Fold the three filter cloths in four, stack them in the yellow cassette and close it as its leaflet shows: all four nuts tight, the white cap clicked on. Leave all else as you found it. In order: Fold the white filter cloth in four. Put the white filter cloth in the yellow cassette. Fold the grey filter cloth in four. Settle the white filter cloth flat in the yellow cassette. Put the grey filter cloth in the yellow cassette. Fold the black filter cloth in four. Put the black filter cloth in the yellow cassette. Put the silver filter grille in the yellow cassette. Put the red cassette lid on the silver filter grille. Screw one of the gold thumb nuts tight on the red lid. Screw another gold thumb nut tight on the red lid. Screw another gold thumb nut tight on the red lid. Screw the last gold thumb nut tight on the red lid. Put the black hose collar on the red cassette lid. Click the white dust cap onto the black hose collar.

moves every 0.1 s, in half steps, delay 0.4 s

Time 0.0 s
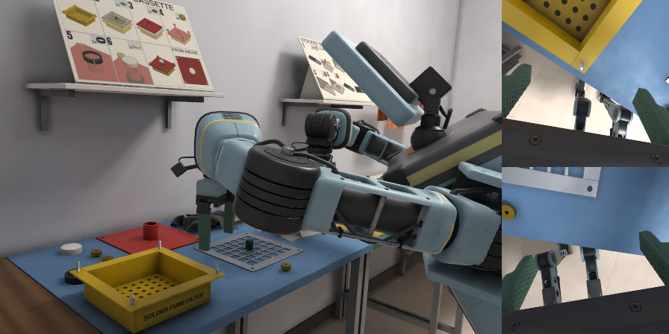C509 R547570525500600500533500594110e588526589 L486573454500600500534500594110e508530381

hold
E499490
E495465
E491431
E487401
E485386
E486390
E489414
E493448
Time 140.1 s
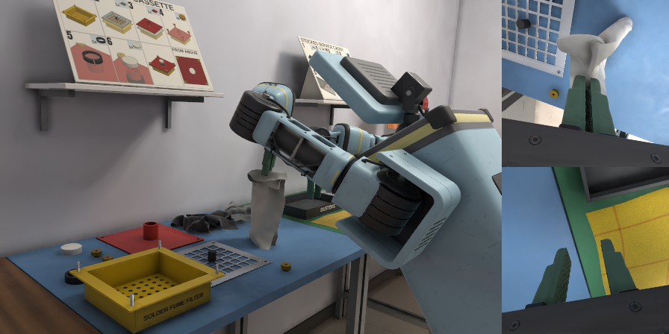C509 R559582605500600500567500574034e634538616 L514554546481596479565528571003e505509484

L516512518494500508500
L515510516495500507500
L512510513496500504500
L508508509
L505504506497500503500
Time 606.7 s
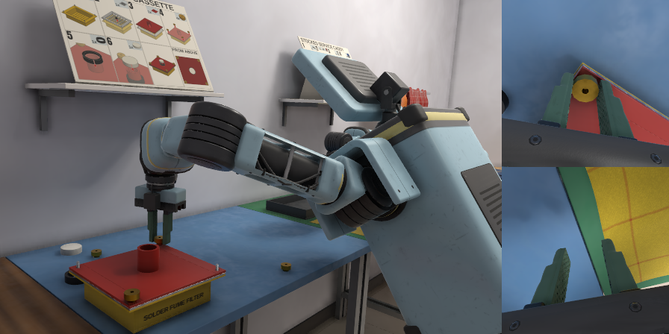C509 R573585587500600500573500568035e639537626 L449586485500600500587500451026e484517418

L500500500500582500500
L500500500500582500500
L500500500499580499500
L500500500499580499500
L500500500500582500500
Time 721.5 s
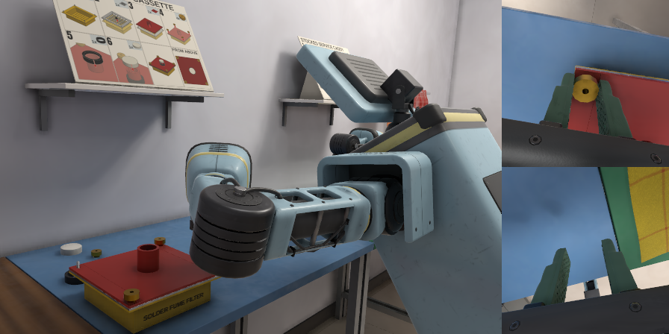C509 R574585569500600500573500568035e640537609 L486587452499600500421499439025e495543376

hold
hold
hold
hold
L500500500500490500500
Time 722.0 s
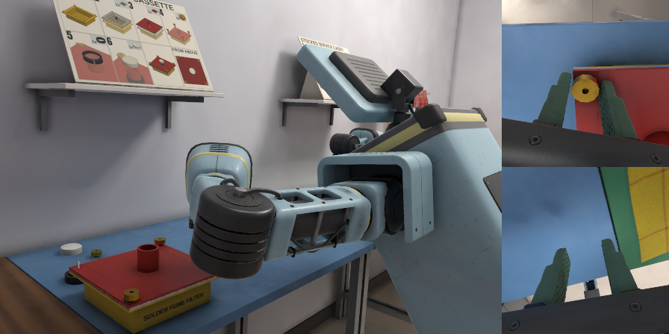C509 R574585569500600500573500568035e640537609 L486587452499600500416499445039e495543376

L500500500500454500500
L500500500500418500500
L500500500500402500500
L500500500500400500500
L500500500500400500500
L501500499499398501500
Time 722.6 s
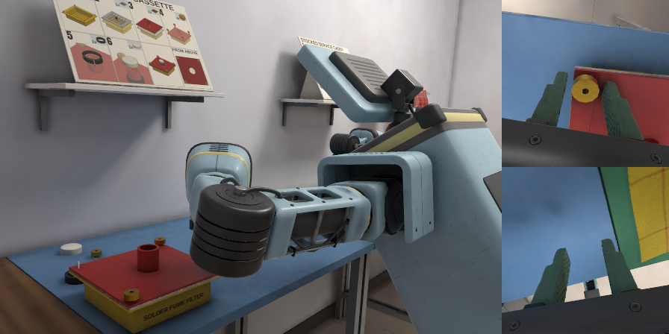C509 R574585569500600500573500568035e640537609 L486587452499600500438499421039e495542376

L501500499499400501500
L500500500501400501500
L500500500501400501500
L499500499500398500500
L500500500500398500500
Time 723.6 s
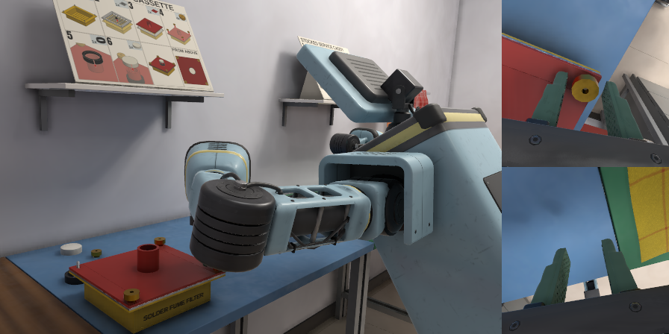C509 R574585569500600500573500568035e640537609 L486587452501600499593499463039e495541376

L500500500500414500500
L500500500500454500500
L500500500500486500500
hold
hold
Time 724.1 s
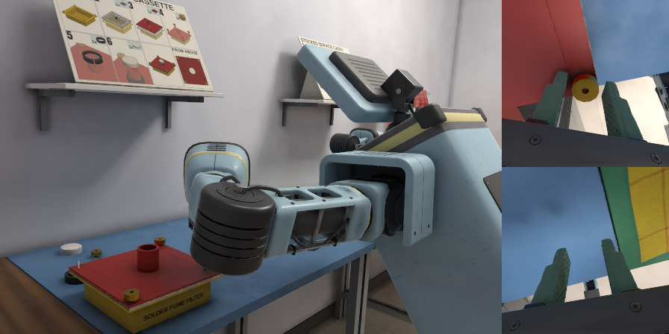C509 R574585569500600500573500568035e640537609 L486587452502600500587499550039e495542376

hold
L500500500500500500496
hold
L500500500500500500496
L500500500500500500496
hold
L500500500500500500496
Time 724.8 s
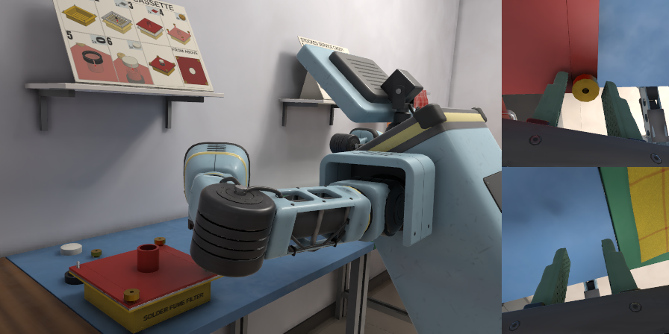C509 R574585569500600500573500568035e640537609 L486587452502600500583499555035e495542376

hold
L500500500500500500496
hold
L500500500500500500496
hold
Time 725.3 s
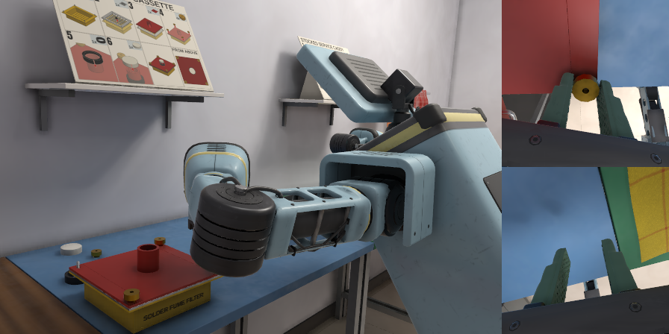C509 R574585569500600500573500568035e640537609 L486587452502600500583499555027e495542376

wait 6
L500500500500512500500
L500500500500544500500
L500500500500570500500
L500500500500578500500
L500500500500580500500
L500500500500582500500
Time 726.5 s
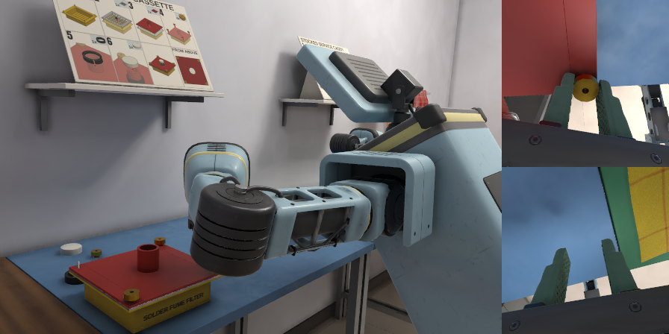C509 R574585569500600500573500568035e640537609 L486587452501600500590499543025e495541376

L500500500500580500500
L500500500500580500500
L500500500500580500500
L500500500499580499500
L500500500499580499500
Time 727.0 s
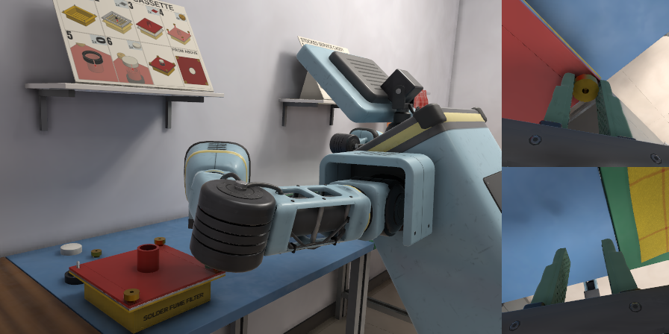C509 R574585569500600500573500568035e640537609 L486587452501600499596499471025e495540376

L500500500500582500500
L500500500500582500500
L500500500500580500500
L500500500499580499500
L500500500499582499500
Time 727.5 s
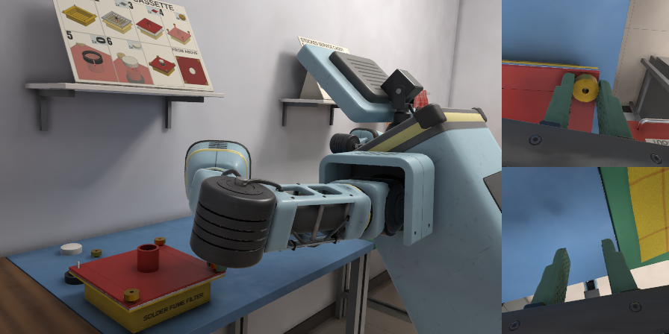C509 R574585569500600500573500568035e640537609 L486587452500600499550499414025e495540376

L500500500500582500500
L500500500500580500500
L500500500500580500500
L500500500499580499500
L500500500499580499500
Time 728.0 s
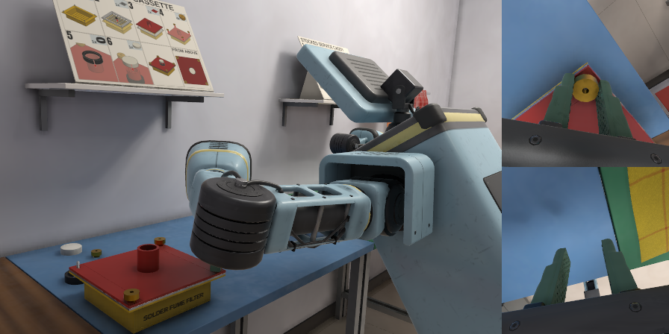C509 R574585569500600500573500568035e640537609 L485587452499600499478499403025e495541376

L500500500500568500500
L500500500500538500500
hold
hold
L500500500500500500514
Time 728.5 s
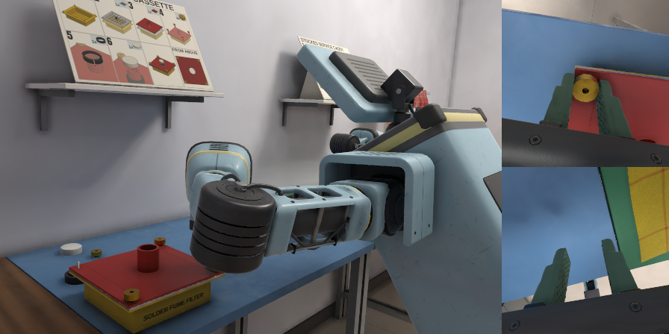C509 R574585569500600500573500568035e640537609 L486587452499600500420499440025e495542376

hold
hold
hold
hold
L500500500500484500500
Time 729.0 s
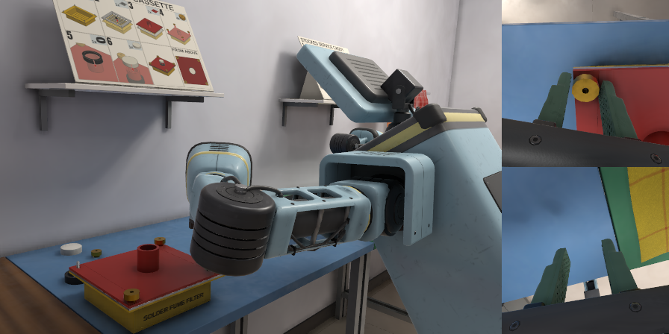C509 R574585569500600500573500568035e640537609 L486587452499600500417499445039e495542376

L500500500500446500500
L500500500500414500500
L501500499500402500500
L501500499500400500500
L500500500500398500500
L499500499499398501500
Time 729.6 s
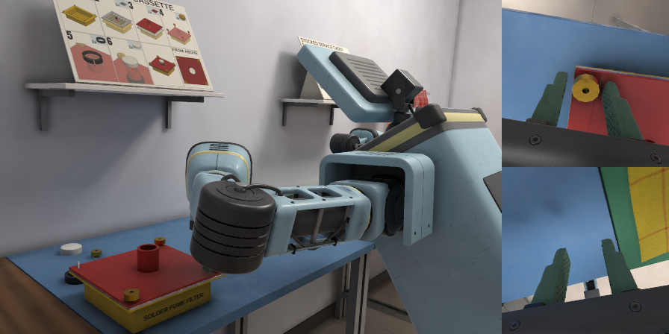C509 R574585569500600500573500568035e640537609 L486587452499600500441499419039e495541376

L500500500499400501500
L500500500501400501500
L501500499501400501500
L501500499500398500500
L500500500500400500500
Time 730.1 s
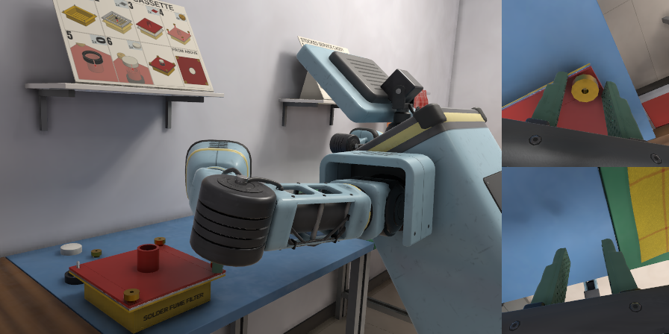C509 R574585569500600500573500568035e640537609 L486587452500600499530499405039e495538376

L499500501500398500500
L500500500500398500500
L500500500500398500500
L500500500500400500500
L500500500500400500500
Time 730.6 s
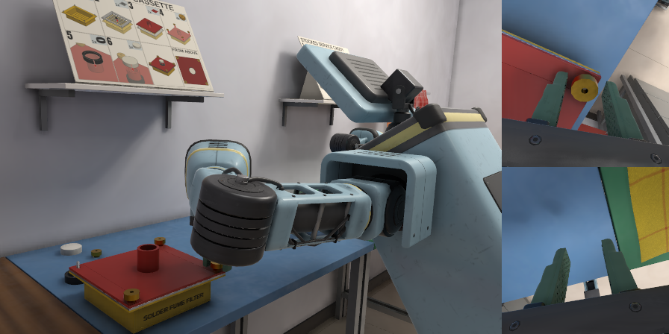C509 R574585569500600500573500568035e640537609 L486587452501600499594499467039e495539376

L500500500500420500500
L500500500500460500500
hold
hold
hold
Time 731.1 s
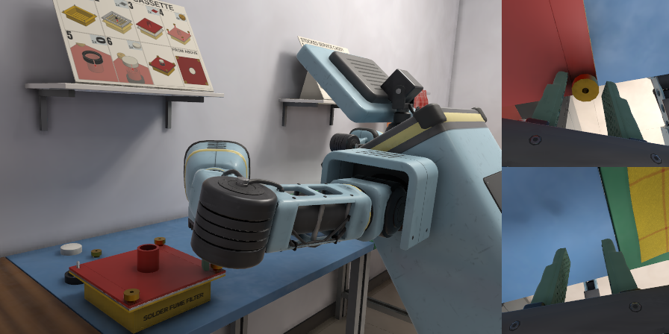C509 R574585569500600500573500568035e640537609 L486587452502600500586499551039e495540376

hold
L500500500500500500496
hold
L500500500500500500496
hold
L500500500500500500496
hold
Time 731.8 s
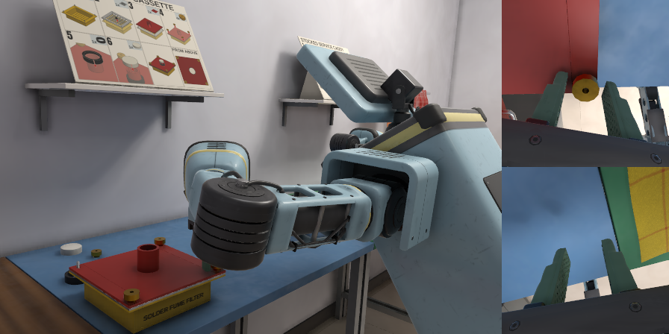C509 R574585569500600500573500568035e640537609 L486587452502600500583499555035e495540376

L500500500500500500496
hold
L500500500500500500496
hold
hold
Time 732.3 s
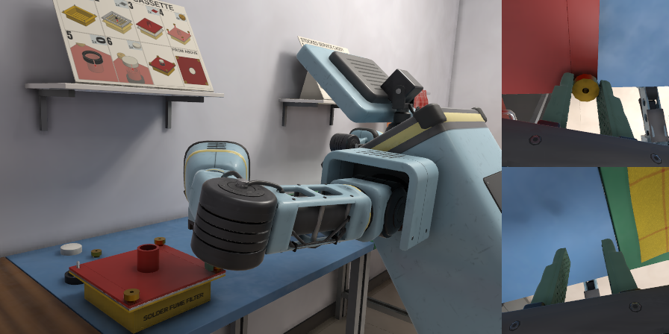C509 R574585569500600500573500568035e640537609 L486587452502600500583499555025e495540376

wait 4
L500500500500518500500
L500500500500550500500
L500500500500572500500
L500500500500580500500
L500500500500582500500
L500500500500582500500
L500500500500580500500
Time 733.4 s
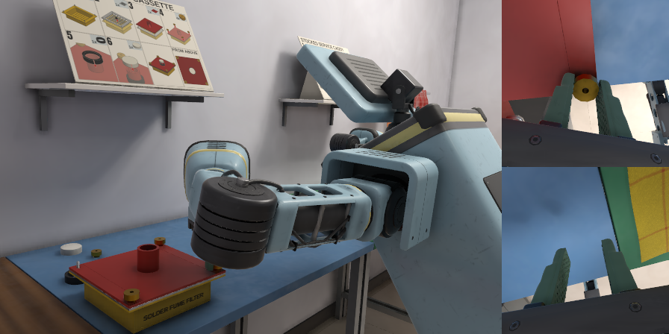C509 R574585569500600500573500568035e640537609 L486587452502600500594499534025e495539376

L500500500500580500500
L500500500500580500500
L500500500499580499500
L500500500499582499500
L500500500500582500500
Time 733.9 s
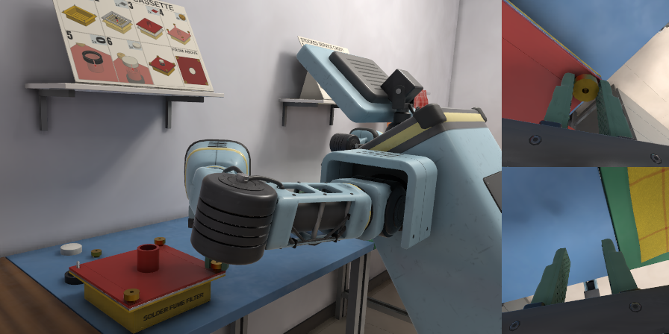C509 R574585569500600500573500568035e640537609 L486587452501600499592499461025e495538376

L500500500500580500500
L500500500499580499500
L500500500499580499500
L500500500499582499500
L500500500500582500500
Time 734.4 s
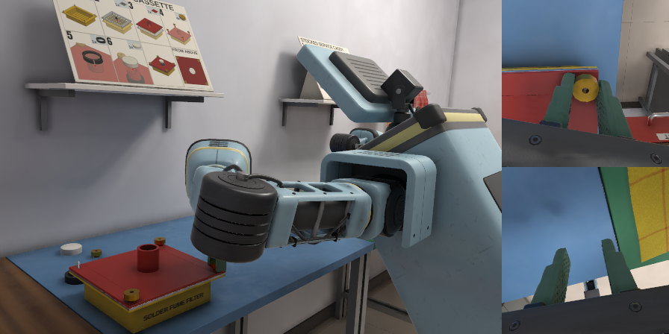C509 R574585569500600500573500568035e640537609 L485587452500600499541499409025e495538376

L500500500500580500500
L500500500500580500500
L500500500499582499500
L500500500499582499500
L500500500500562500500
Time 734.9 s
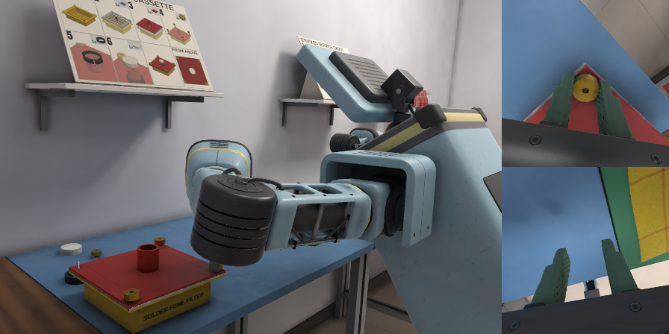C509 R574585569500600500573500568035e640537609 L485587452499600499468499405025e495540376

L500500500500530500500
L500500500500508500500
hold
hold
L500500500500500500514
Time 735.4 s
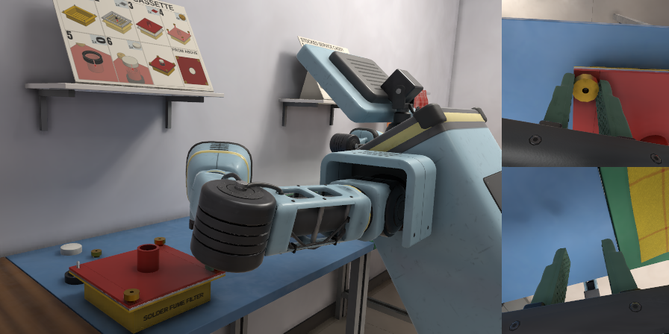C509 R574585569500600500573500568035e640537609 L486587452499600500417499444025e495541376

hold
hold
hold
hold
L500500500500478500500
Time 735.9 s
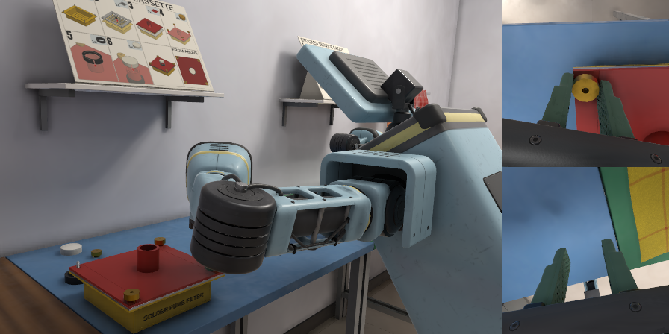C509 R574585569500600500573500568035e640537609 L486587452499600500416499445039e495541376

L500500500500438500500
L500500500500408500500
L501500499500400500500
L501500499501400501500
L500500500501400501500
L500500500500398500500
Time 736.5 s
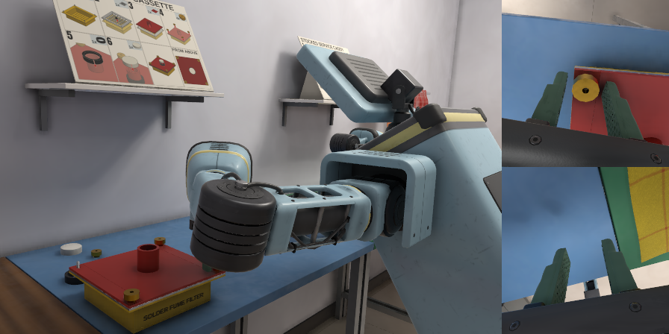C509 R574585569500600500573500568035e640537609 L485587452499600500436499423039e495539376

L500500500500398500500
L500500500500400500500
L499500499500398500500
L499500499500398500500
L500500500500398500500
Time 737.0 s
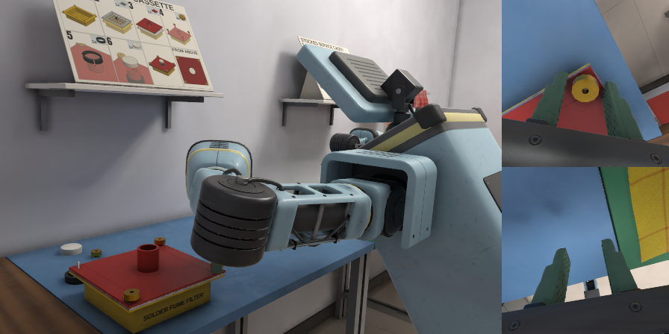C509 R574585569500600500573500568035e640537609 L486587452500600499524499403039e495538376

L501500501499400501500
L501500501500400500500
L501500499500400500500
L500500500500398500500
L500500500500400500500
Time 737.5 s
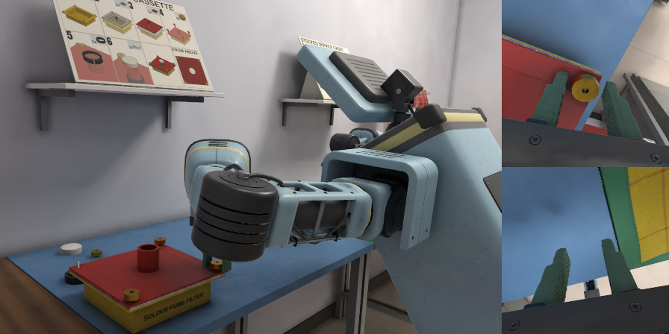C509 R574585569500600500573500568035e640537609 L486587452501600499592499462039e496535376

L500500500500428500500
L500500500500470500500
hold
L499500501500500500500
hold
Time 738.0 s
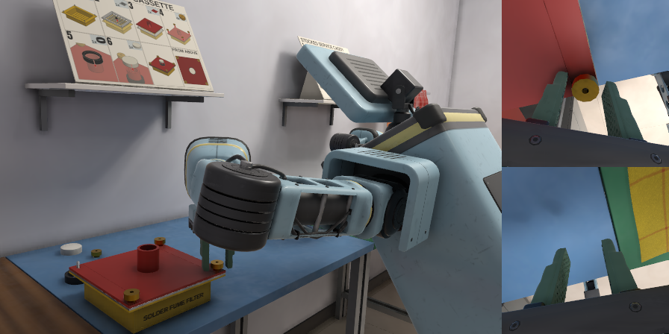C509 R574585569500600500573500568035e640537609 L486587452502600500587498549039e496534376

hold
L500500500500500500496
hold
L500500500500500500496
L500500500500500500496
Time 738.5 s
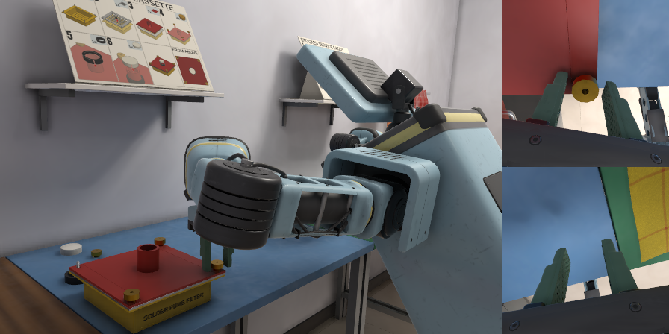C509 R574585569500600500573500568035e640537609 L486587452502600500583499555039e496534376

L500500500500500500496
L500500500500500500496
L500500500500500500496
L500500500500500500496
L500500500500500500496
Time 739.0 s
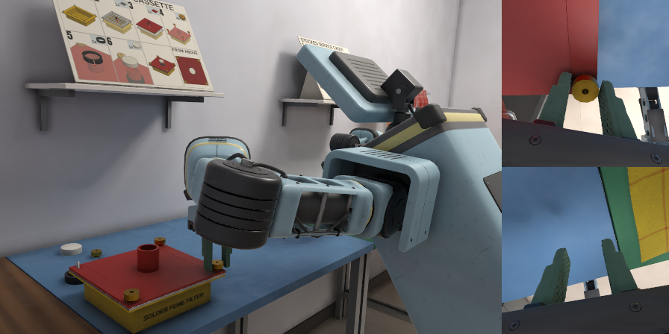C509 R574585569500600500573500568035e640537609 L486587452502600500583499555029e496534376

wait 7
L501500499500510500500
L501500499500540500500
L501500499500568500500
L500500500500580500500
L500500500500582500500
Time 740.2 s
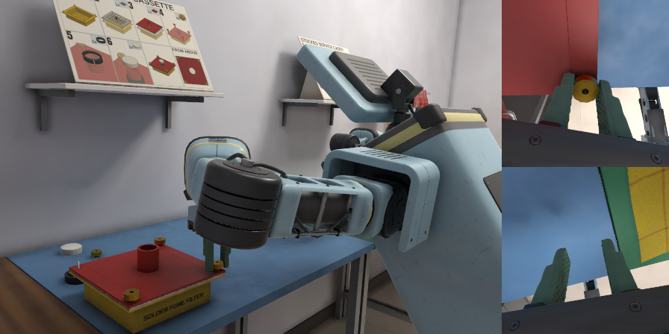C509 R574585569500600500573500568035e640537609 L486587452502600500584499555025e496534376

L500500500500582500500
L500500500500580500500
L500500500499580499500
L500500500499580499500
L500500500500580500500
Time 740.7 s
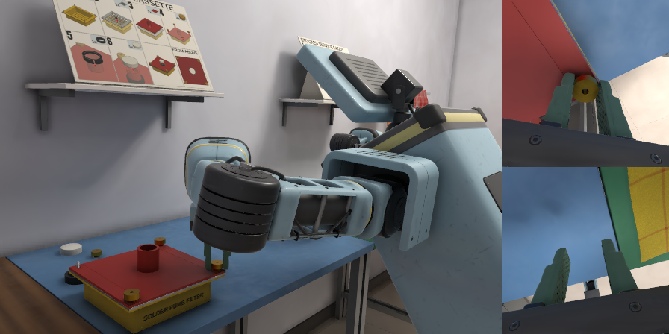C509 R574585569500600500573500568035e640537609 L486587452501600499600499494025e496535376

L500500500500580500500
L500500500500580500500
L500500500499580499500
L500500500499582499500
L500500500500580500500
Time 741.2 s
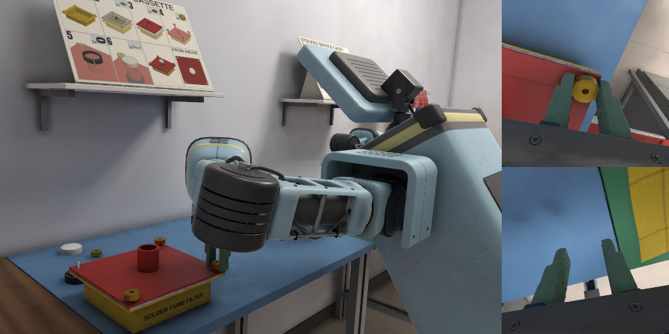C509 R574585569500600500573500568035e640537609 L486587452500600499569499428025e495535376

L499500499500582500500
L499500499499582499500
L500498500499580499500
L500498500500580500500
L500498500500580500500
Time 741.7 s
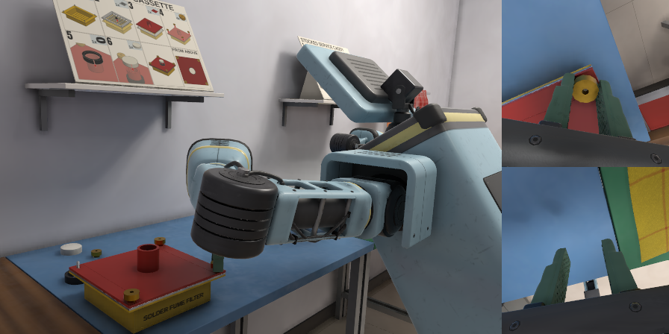C509 R574585569500600500573500568035e640537609 L486587452499600499502499400025e495538376

L499498499500582500500
L499498499500572500500
L500498500500540500500
L500498500500514500500
hold
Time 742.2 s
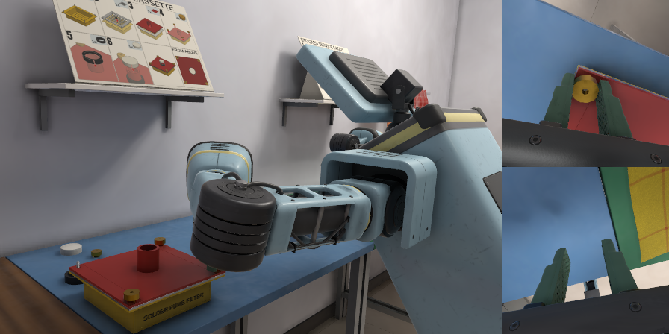C509 R574585569500600500573500568035e640537609 L486587452499600500433499425025e495542376

hold
L500500500500500500514
hold
hold
hold
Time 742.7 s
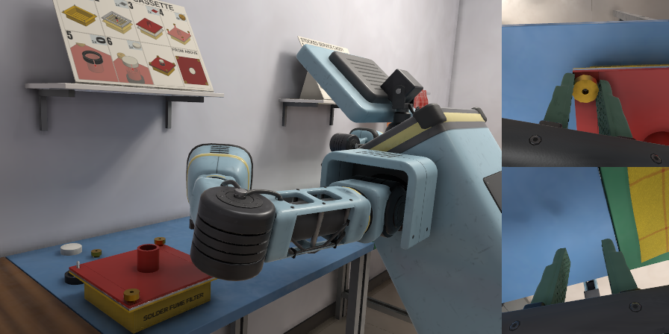C509 R574585569500600500573500568035e640537609 L486587452498600500416499445025e495543376

hold
hold
L500500500500500497500
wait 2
L503500500499500499500
hold
